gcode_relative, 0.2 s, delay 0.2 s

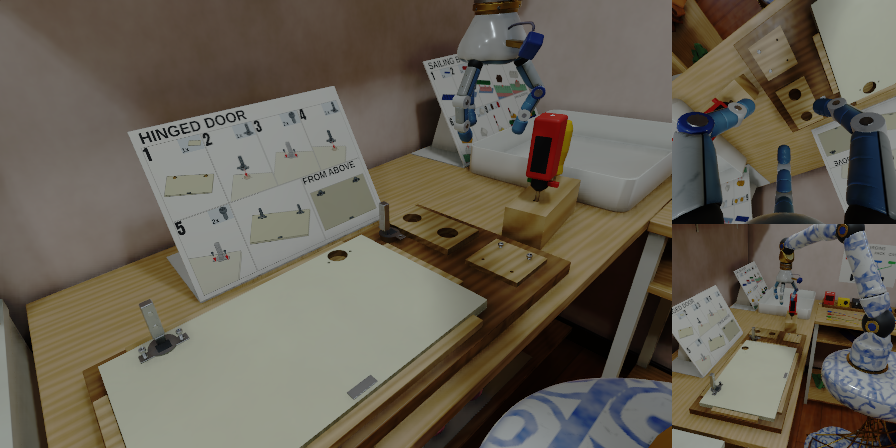R 456 -291 241, 1 0 -100, 88 48 1, 74, tips 0 -45 146, 39 23 147, -39 22 147. Base. Camera 136 256 416, 69 -54 -48, -65 -76 -9

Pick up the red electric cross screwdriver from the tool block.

G91 G1 X-9.4 Y-44.2 Z5.5 A0.1 B0.1 C-2.8 S74.7
